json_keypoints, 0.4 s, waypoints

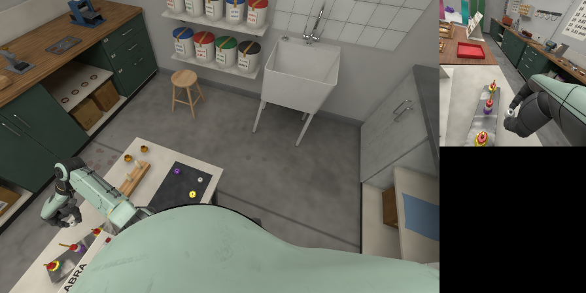R 461 466 155, -26 -2 -97, -6 100 0, 10, tips 19 35 149, 21 76 150, 8 53 80, -13 50 72. Base. Camera 98 -23 953, 53 -18 -83, -32 -95 0
{"arm": {"points": [492.2, 468.0, 271.2, 461.9, 450.6, 155.4, 460.1, 480.6, 155.3], "thumb": [19.4, 35.3, 148.6], "index": [20.9, 75.9, 150.2], "middle": [8.5, 52.9, 80.4], "ring": [-13.4, 49.9, 71.8]}, "base": [0.0, 0.0, 0.000]}

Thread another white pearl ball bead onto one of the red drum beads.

{"arm": {"points": [442.5, 548.6, 275.3, 414.5, 532.7, 159.3, 410.3, 552.3, 159.4], "thumb": [19.6, 40.9, 147.4], "index": [21.6, 70.3, 149.0], "middle": [8.4, 52.9, 80.3], "ring": [-13.4, 49.9, 70.8]}, "base": [0.3, 0.0, 0.000]}
